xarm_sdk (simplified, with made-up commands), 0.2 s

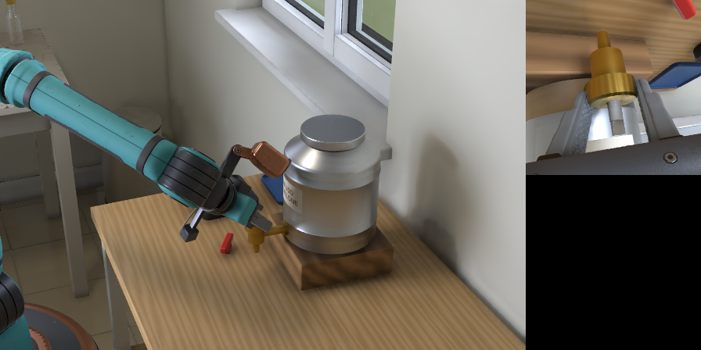R 677 -130 964, 45 54 -71, -77 64 0, 42. Camera 767 -1520 1843, -5 87 -49, 100 5 -1
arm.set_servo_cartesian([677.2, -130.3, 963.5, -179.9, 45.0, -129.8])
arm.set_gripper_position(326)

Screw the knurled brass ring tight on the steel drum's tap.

arm.set_servo_cartesian([674.7, -128.2, 966.5, -180.0, 45.0, -157.8])
arm.set_gripper_position(249)
